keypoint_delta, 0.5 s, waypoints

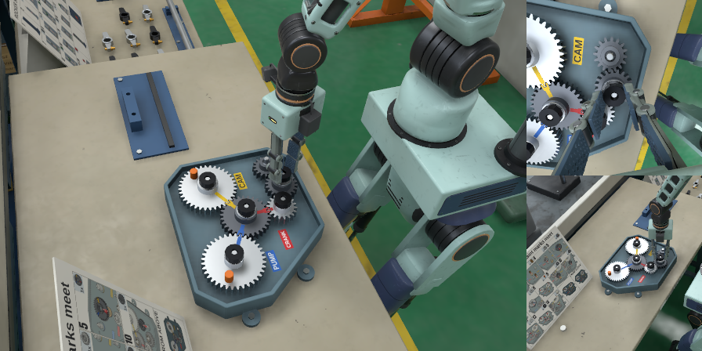R 90 727 653, 0 100 0, 71 -1 70, 31. Base. Camera 828, 5 75 65, 100 -7 0

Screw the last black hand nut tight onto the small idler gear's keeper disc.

R500500500489500490511500510
